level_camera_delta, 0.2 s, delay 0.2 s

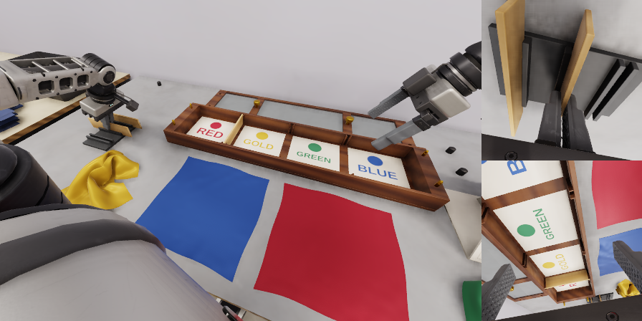R 295 243 336, -46 87 19, -38 0 -93, 110. L -450 377 534, -40 91 14, -34 0 -94, 4. Base. Head 35 46. Camera 417, 0 72 69, 100 0 0

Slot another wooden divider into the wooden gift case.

R500500500 L499479501500500500496 B500500500 E500500
